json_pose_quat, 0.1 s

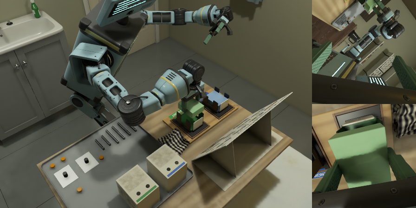R 525 -240 140, 0 0 -100, -58 -81 0, 75. L 557 202 254, -29 -94 -20, 49 -33 81, 110. Base. Camera 637 -1148 1029, -21 69 -69, 96 26 -4
{"right": {"position": [0.525, -0.240, 0.140], "rotation": [0.000, 0.952, -0.305, -0.001], "gripper": 0.075}, "left": {"position": [0.557, 0.202, 0.254], "rotation": [0.570, 0.766, 0.112, -0.275], "gripper": 0.110}, "base": [0.000, 0.000, 0.000]}

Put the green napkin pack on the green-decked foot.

{"right": {"position": [0.524, -0.240, 0.134], "rotation": [0.000, 0.952, -0.306, -0.001], "gripper": 0.069}}
